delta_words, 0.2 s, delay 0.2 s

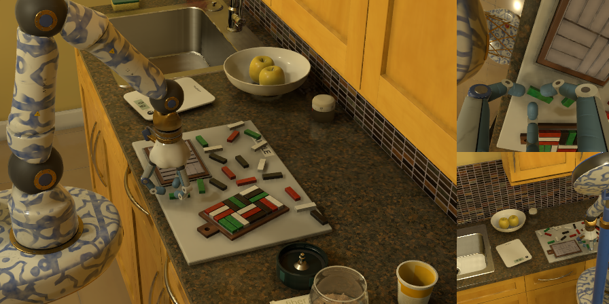R -136 1030 1421, 0 100 -1, 99 0 16, 28, tips 0 -22 133, 19 11 132, -19 11 132. Base. Camera 1056, 0 54 84, 100 1 0

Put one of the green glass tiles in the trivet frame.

R right 2 down 15 near 2 open 1t500500500i500500500m500500500 B500500500
